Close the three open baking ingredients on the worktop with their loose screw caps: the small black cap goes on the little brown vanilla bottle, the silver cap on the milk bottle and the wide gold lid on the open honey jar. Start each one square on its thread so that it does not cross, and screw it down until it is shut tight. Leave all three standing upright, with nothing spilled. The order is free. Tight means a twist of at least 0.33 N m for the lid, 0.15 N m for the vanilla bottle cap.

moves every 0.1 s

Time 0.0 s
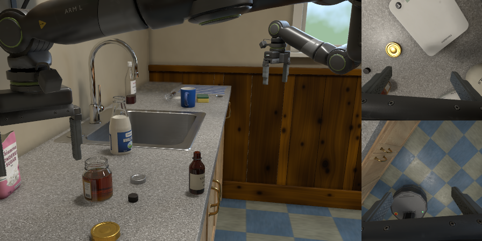C515 R597552600500600500583500556110e644522549 L438553382500600500417500444110e509482369

R502499499 L503499500500500500474
L507504502500493500500
L512513506500481500500
L519522510500470501500
L524529513500461501500
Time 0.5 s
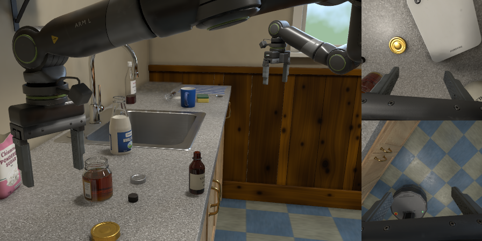C515 R597552600500600500583500556110e644522549 L443561385500600499441499419084e511483366

L526533515500456500500
L526533516500455500500
R501500500 L526533516500455500500
L525532515501456500500
L522528513501462500500
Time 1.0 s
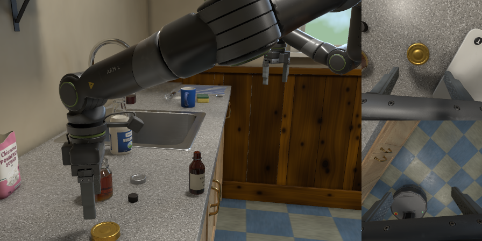C515 R597552600500600500583500556110e643522549 L456579394500600500519500402084e516495363

L517521510500471500500
L511512506500482500500
L505504502500492500500
hold
hold
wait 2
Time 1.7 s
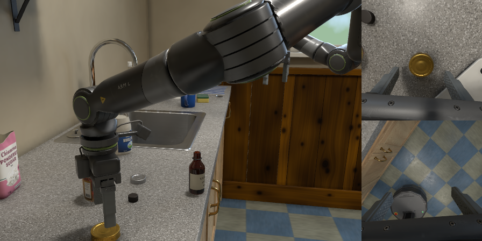C515 R597552600500600500583500556110e643522549 L459584396500600500541500409084e519501364

L502498499
L503497499
hold
L503498499
hold
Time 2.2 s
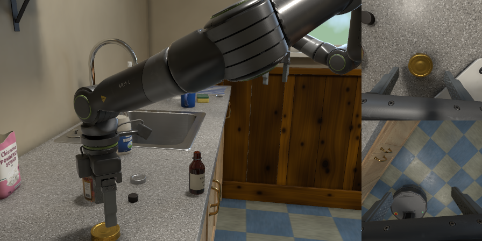C515 R597552600500600500583500556110e643522549 L460584396500600500541500409084e519500363

hold
L500513500500500501490
L500527500
L501530501
L501522500500500500500
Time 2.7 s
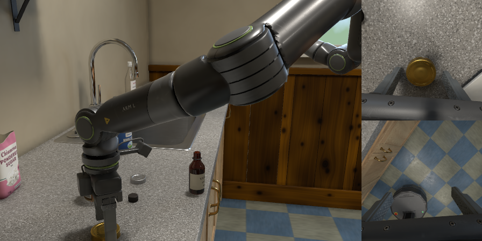C515 R597552600500600500583500556110e643522549 L459594396500600500541500409074e520509367

L501511500500500500460
L501502499500500501460
L502499499500500501460
L502499499500500500490
L501499500500500500490
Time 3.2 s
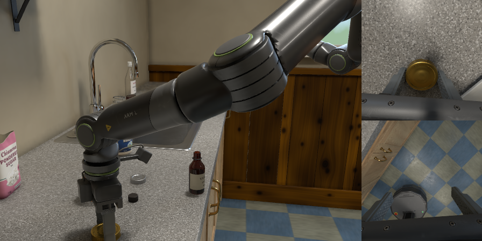C515 R598552600500600500583500556110e643522549 L459596396500600500541500409058e521511369

L501499500500500500490
hold
hold
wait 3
L499487503500494500500
L496474508500486500500
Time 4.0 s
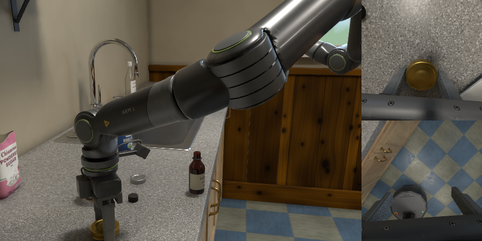C515 R597552600500600500583500556110e643522549 L458593397500600500547500412058e520510368

L490469514500474500500
L486472521500463500500
L483473525500458500500
L483473525500456500500
L483473524500456501500
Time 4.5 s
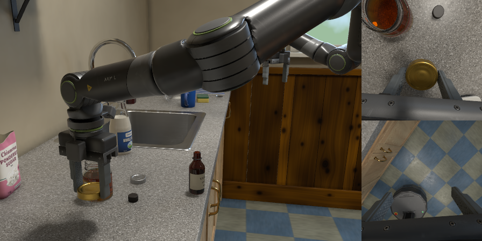C515 R597552601500600500583500556110e643522549 L449578410501600500594499465058e513505374

L484473523500456501500
L484474523500457500500
L485476523500460500500
L489481519500468501500
L493486512500477501500
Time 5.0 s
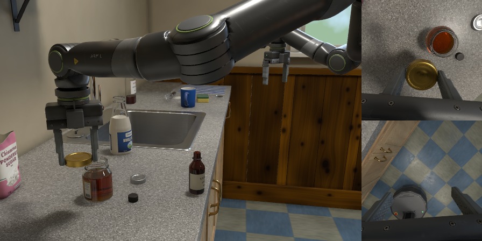C515 R597552601500600500583500556110e643522549 L441566421500600500594500535058e506504386

L497491506500487500500
L500495502500495500500
hold
L502499499
hold
hold
